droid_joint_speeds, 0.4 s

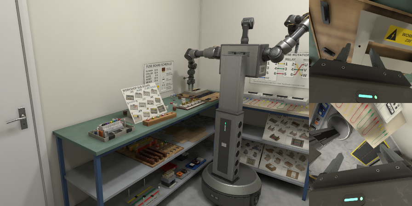R joints -30 147 62 115 -78 48 100, 417 -259 532, 0 0 -100, 90 -44 0, 110. L joints 72 88 -113 73 -50 10 -5, 272 738 71, 0 0 -100, 99 10 0, 58. Torso joints 896. Base. Camera -1948 -987 635, 66 71 -25, 73 -69 -1

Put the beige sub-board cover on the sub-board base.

[0.00, 0.00, 0.00, 0.01, 0.00, 0.00, 0.00, 0.00, -0.07, -0.03, -0.04, -0.01, 0.11, 0.02, 0.04, 0.48, 0.000, 0.000, 0.000, 0.000]
